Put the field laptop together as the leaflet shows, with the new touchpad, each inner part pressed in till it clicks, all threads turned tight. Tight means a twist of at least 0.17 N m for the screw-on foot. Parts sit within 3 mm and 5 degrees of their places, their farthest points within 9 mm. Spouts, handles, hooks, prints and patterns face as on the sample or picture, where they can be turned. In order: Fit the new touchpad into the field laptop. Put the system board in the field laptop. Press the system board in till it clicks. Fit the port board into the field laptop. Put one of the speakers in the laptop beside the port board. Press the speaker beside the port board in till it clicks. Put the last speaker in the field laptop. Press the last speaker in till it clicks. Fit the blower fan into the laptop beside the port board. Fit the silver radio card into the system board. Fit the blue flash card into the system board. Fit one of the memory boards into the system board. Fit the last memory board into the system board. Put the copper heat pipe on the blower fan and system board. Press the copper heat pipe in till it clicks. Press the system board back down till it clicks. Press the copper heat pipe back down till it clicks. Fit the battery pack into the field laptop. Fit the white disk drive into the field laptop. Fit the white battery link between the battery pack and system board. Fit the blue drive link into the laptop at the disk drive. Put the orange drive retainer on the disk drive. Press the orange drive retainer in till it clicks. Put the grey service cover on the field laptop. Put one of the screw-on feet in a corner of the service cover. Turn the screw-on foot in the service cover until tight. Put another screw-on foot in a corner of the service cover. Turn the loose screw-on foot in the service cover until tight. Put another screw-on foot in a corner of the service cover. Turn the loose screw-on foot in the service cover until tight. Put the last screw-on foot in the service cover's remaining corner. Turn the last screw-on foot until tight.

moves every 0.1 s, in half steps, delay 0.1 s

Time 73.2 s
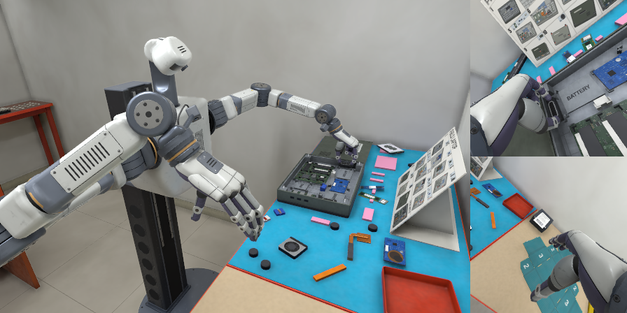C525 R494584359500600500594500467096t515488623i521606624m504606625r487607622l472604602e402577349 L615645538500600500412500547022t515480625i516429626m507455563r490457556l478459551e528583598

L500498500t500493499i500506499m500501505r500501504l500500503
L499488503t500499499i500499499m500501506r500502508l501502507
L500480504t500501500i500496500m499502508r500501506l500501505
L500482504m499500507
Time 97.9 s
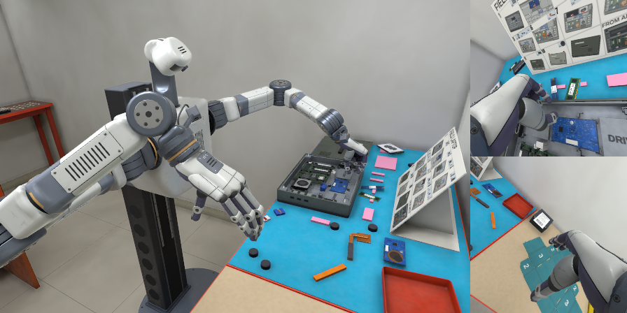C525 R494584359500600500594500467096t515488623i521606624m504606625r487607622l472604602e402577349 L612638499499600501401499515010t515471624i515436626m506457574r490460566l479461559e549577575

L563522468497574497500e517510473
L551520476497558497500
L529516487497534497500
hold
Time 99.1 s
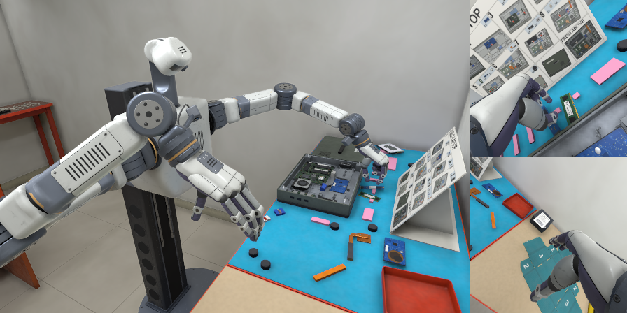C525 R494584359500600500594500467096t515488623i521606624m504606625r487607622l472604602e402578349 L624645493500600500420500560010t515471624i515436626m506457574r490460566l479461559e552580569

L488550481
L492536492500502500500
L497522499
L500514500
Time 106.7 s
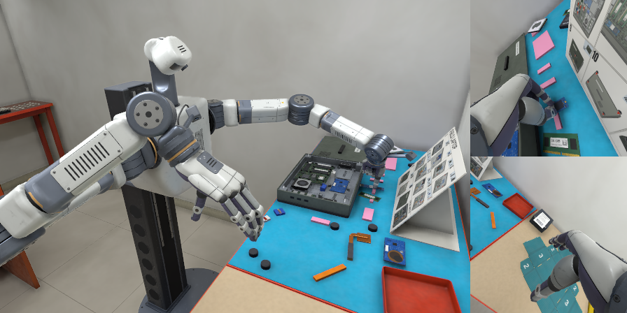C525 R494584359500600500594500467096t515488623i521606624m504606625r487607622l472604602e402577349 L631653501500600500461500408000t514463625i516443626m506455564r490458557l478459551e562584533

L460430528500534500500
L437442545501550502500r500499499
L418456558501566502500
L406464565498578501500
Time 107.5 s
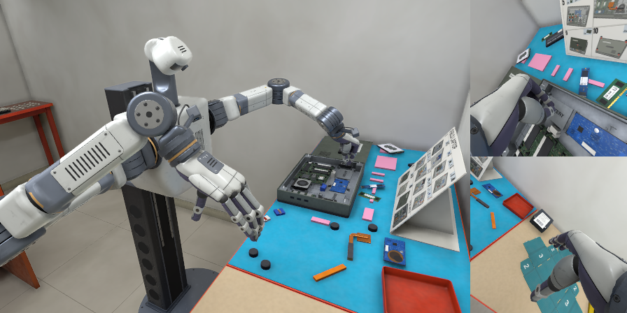C525 R494584359500600500594500467096t515488623i521606624m504606625r487607622l472604602e402577349 L606635519501600500409501458000t514458624i517448625m506455563r490457556l478458551e544576582

L392504573498592501500t501499499i500501499m500500501r500500501l500500501
L391514574498592501500m500501503r500501503l501501503e323582599
L401522567498582501500m500501504r500501504
L424530551498564501500m500501503r500501503l501501503
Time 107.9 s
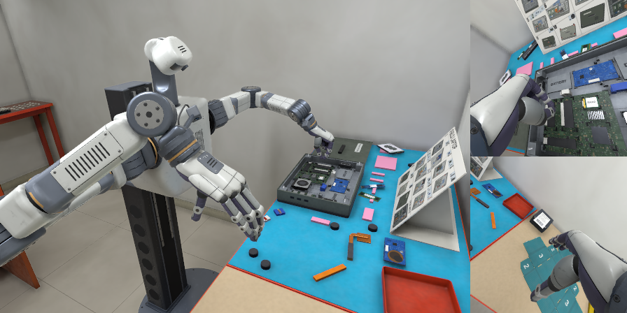C525 R494584359500600500594500467096t515488623i521606624m504606625r487607622l472604602e402577349 L582636535501600500403500525000t515460623i517447624m506456565r490458558l478459552e505592609

L454530533500542500500t500501501i500499501m500501509r500502508l500502507
L479518516t500499501i500501501
Lm500500506
L500500500
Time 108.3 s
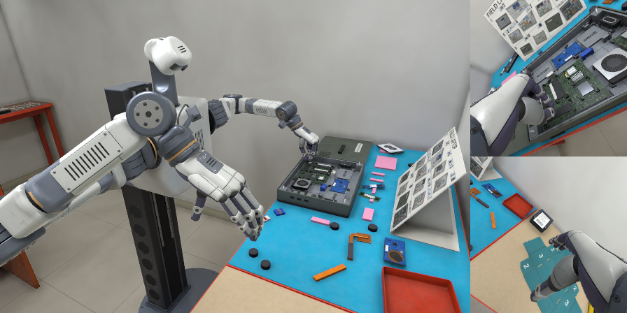C525 R494584359500600500594500467096t515488623i521606624m504606625r487607622l472604602e402577349 L574640540501600500412501548000t514460624i516446626m506457573r490460565l479461558e495596612

Lt501495498i501506498m500500499r500500499l501500499
L502500499t501492497i501509497m500500498r500500498
L517494488501488502500t501497499i501503499
L535486476501472502500t500509500i499490500m500499500r500499500
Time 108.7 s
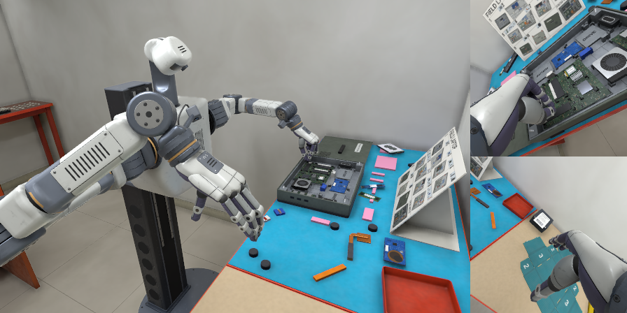C525 R494584359500600500594500467096t515488623i521606624m504606625r487607622l472604602e402577349 L574640540500600500411500546000t515459624i517448625m506457573r490460565l479461559e496595612

L564482457501448502500t500517500i498481500m500500502r500500501l500500501
L588484442500428500500t500517500i498482500
L603488431500418500500r500500501
L606492428500414500500
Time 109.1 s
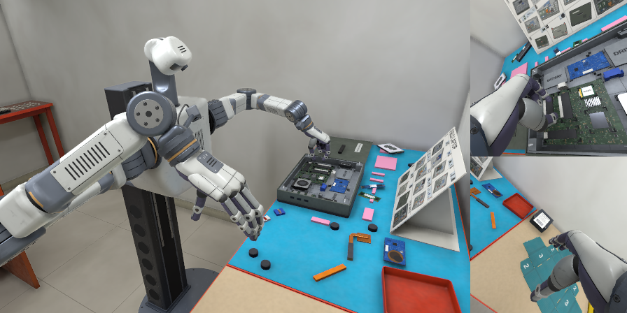C525 R494584359500600500594500467096t515488623i521606624m504606625r487607622l472604602e402577349 L589637530499600500400499507017t515476624i515430626m506457574r490460566l479461559e520585603

L604496428500414500500e653428370
L604500428501414497500
L607502429501414497500
L602510429500414500500
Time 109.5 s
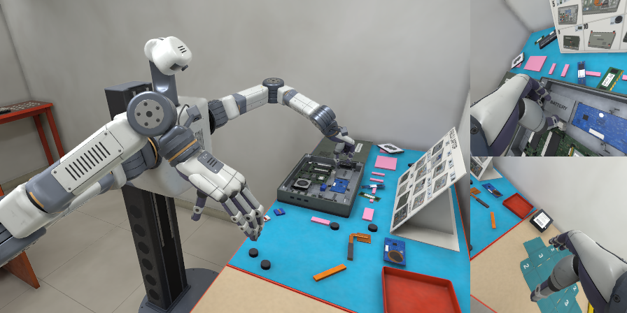C525 R494584359500600500594500467096t515488623i521606624m504606625r487607622l472604602e402577349 L609637517500600500412500452020t515478624i515429626m506457575r490460566l479461560e547574577

L597514433500418500500e581492331
L590516437500426500500e562508333
L579518446501436497500e542518346
L563522455499448498500
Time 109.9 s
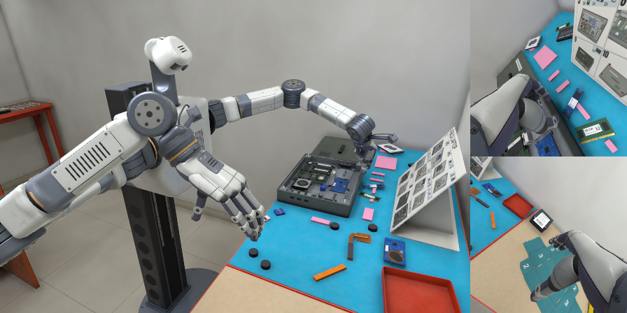C525 R494584359500600500594500467096t515488623i521606624m504606625r487607622l472604602e402577349 L625639506499600499442499418020t515478624i515429626m506457575r490460566l479461560e558573553

L543518473501464497500
L521510489
hold
hold
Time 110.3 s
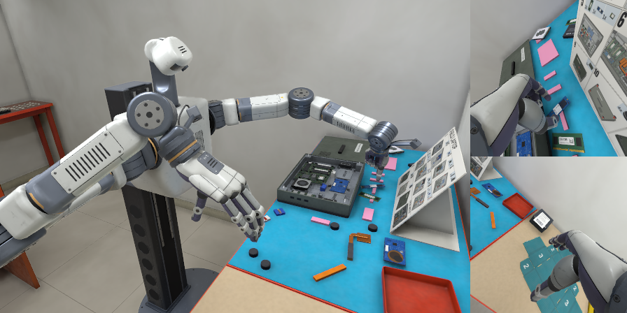C525 R494584358500600500594500467096t515488623i521606624m504606625r487607622l472604602e402577349 L633642501500600500461500408020t515478624i515429626m506457575r490460566l479461560e562578533

hold
L506510504496492495500
L510524509493484488500
L515542515489474481500
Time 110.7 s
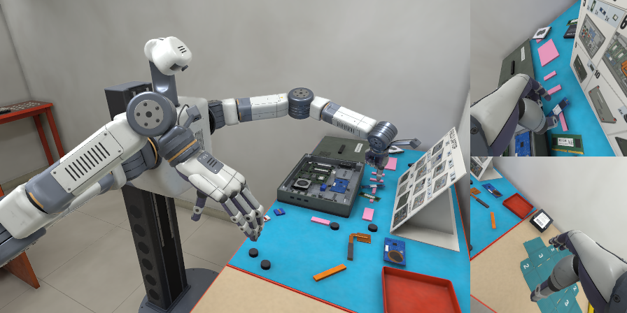C525 R494584359500600500594500467096t515488623i521606624m504606625r487607622l472604602e402577349 L633643501502600498463499407020t515478624i515429626m506457575r490460566l479461560e562578533

L518552516489472479500
L516546511491478484500
L509536505
L504522500
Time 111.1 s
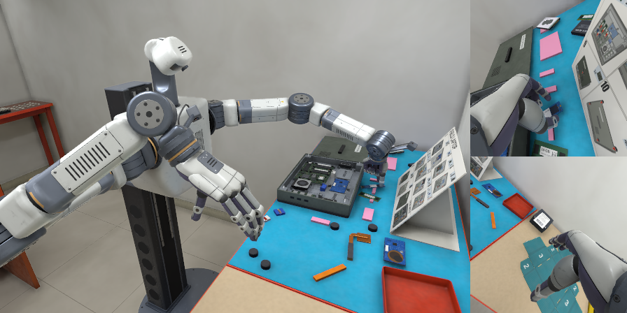C525 R494584359500600500594500467096t515488623i521606624m504606625r487607622l472604602e402577349 L637653503515599493478496402020t515478624i515429626m506457575r490460566l479461560e562584534

L502514499
hold
hold
hold
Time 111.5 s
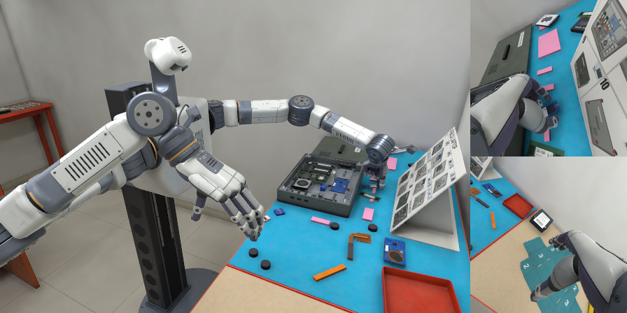C525 R494584359500600500594500467096t515488623i521606624m504606625r487607622l472604602e402577349 L637654503515599493478496402020t515478624i515429626m506457575r490460566l479461560e562586533

L500500500t500494500i500506500
Lt500489500
Li500506500
Lt500497500i500506500
Li501504499
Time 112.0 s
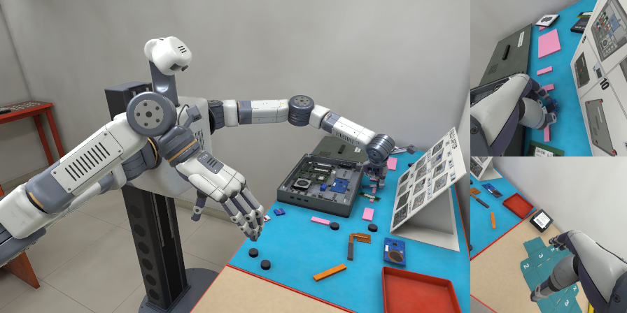C525 R494584359500600500594500467096t515488623i521606624m504606625r487607622l472604602e402577349 L637654503515599493478496403010t515470625i515434626m506457574r490460566l479461560e562586533

Lt501496498i502509497m500500498r500500499l500500499
Lt502490497i502510497m500500497r500500497l501500497
Lt502488496m500500497
Lt501488497m500500497r500500497
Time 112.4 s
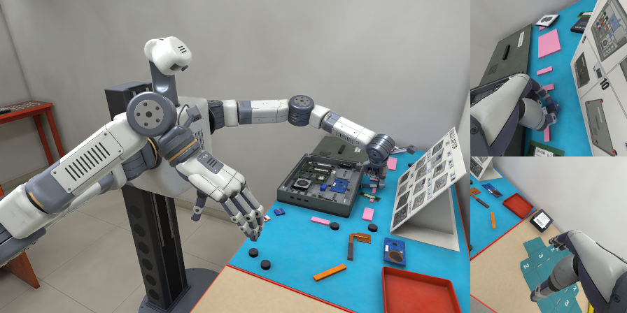C525 R494584359500600500594500467096t515488623i521606624m504606625r487607622l472604602e402577349 L637654503515599493478496403009t515471624i516437625m506457572r490460564l479461558e562586533

Li501509497m500500497r500500497l500500497
Lt501491498i501510497m500500497
Lt501493498m500500497r500500497
Lt502492498m500500497r500500497l500499498
